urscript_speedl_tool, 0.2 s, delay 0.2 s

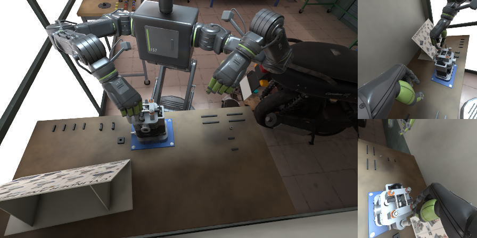R -138 470 341, -1 100 0, 78 1 -62, 1, tips 13 35 125, 18 58 126, 7 45 69, -10 41 62, -21 41 56. L 126 405 399, -22 97 14, 56 1 83, 11, tips 15 -28 125, 15 -65 126, 7 -43 74, -10 -40 66, -22 -39 59. Base. Camera 1498, 3 83 55, 100 -3 0

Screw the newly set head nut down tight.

speedl(in_tool([0.000, 0.000, 0.000, 0.00, 0.00, 0.00]), a=5) # right
rq_move(235) # right
set_thumb([-0.008, -0.058, 0.010]) # right
set_index([-0.005, 0.055, 0.013]) # right
set_middle([0.000, 0.000, 0.000]) # right
set_ring([0.000, 0.000, 0.000]) # right
set_little([0.000, 0.000, 0.000]) # right
speedl(in_tool([0.000, 0.000, 0.000, 0.00, 0.00, 0.00]), a=5) # left
rq_move(227) # left
set_thumb([0.000, 0.000, 0.000]) # left
set_index([0.000, 0.000, 0.000]) # left
set_middle([0.000, 0.000, 0.000]) # left
set_ring([0.000, 0.000, 0.000]) # left
set_little([0.000, 0.000, 0.000]) # left
set_base([0.000, 0.000, 0.00])
